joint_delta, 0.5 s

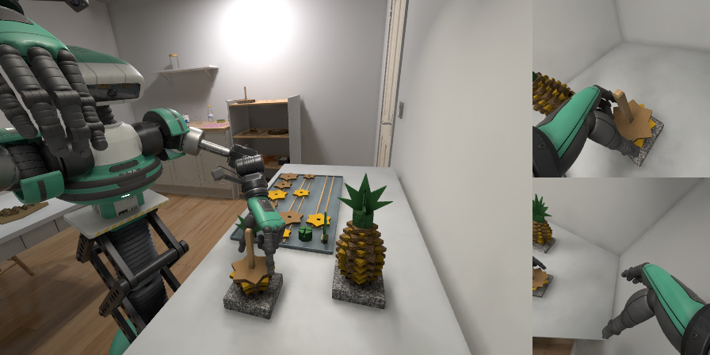R joints 120 48 -69 83 -101 99 -147, 548 -249 429, 0 0 -100, 100 0 0, 96, tips 15 -12 123, 21 106 124, 4 106 125, -13 107 122, -28 104 102. L joints 69 31 -60 91 58 -62 44, 587 6 102, -9 -36 -93, -96 26 -1, 64, tips 15 7 124, 15 -100 125, 6 -43 74, -10 -40 63, -22 -40 59. Torso joints 252. Base. Camera 887 -351 468, -54 76 -35, 83 56 -7

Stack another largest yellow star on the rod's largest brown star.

R501500501500500501500500t500500500 L463676556604666508358499t500500500i500499500m500500500r500500503l500500500 B500500500
